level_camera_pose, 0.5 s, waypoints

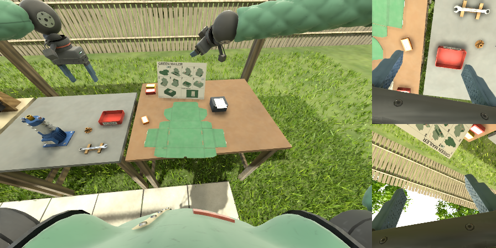R 65 233 671, -32 54 78, -67 46 -59, 89. L -448 305 510, 2 100 -1, -100 2 0, 89. Base. Head 0 50. Camera 756, 0 77 64, 100 0 0
R516558418468554578433546441089 L388576377502600499400502500089 B500500500 E500500

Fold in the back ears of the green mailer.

R525590414482574564418525448076 L407602385504600500400504500076
